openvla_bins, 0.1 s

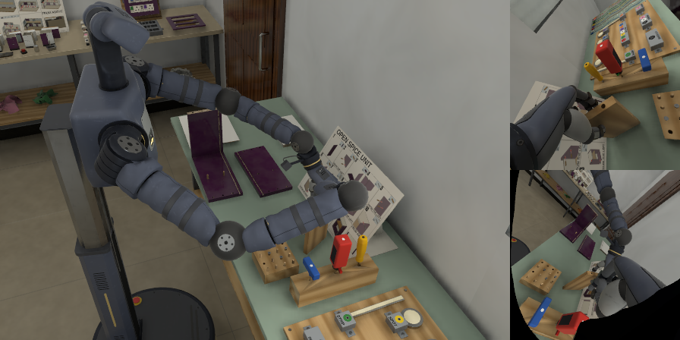R 187 116 1292, 4 64 76, -33 -71 62, 0, tips 21 44 80, 18 47 124, 6 44 74, -10 40 66, -22 39 60. L 214 115 1511, -1 78 63, -74 -43 52, 27, tips 15 -24 125, 23 -67 125, 6 -67 125, -10 -40 66, -21 -39 59. Base. Camera 2086, 1 -78 -63

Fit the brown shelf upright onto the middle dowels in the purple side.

128 128 128 128 128 128 1 128 128 128 128 128 128 128 128 128 128 128 128 128 128 128 128 128 128 128 128 128 50 128 127 128 128 129 128 128 129 128 128 128 128 128 128 128 128 128 128
